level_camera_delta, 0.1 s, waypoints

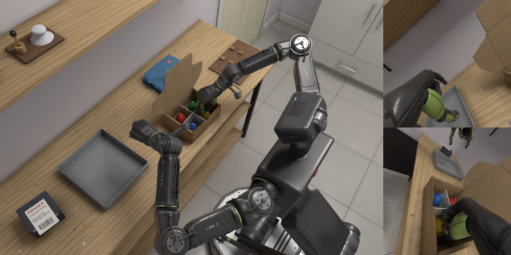R 97 1149 904, -8 100 -1, -93 -8 -35, 3, tips 14 37 124, 23 53 125, 6 58 125, -11 43 56, -22 42 51. L -161 1017 675, -30 91 29, 65 42 -63, 49, tips 15 -3 124, 15 -90 125, 6 -43 74, -10 -40 66, -22 -39 60. Base. Camera 2015, 2 82 57, 100 -3 0

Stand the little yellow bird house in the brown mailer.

R500501500500500500497t499508498i499498499m500494498r501500500l500500500 L500500500t500500500i500500501m500500500r500500499l500500499 B500500501
